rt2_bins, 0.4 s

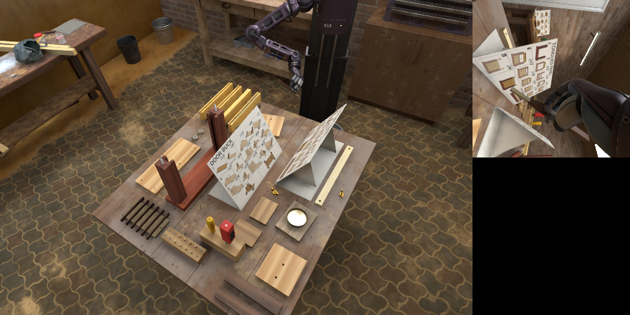R 409 -174 224, 76 -36 -54, 60 72 36, 8, tips 8 31 102, 21 49 104, 1 52 105, -8 34 48, -16 30 49. Base. Camera 1715 -105 1232, -61 -20 -77, -22 97 -8

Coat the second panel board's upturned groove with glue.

0 128 128 128 128 128 128 255 128 128 128 128 128 128 128 128 128 128 128 128 128 128 128 143 220 113
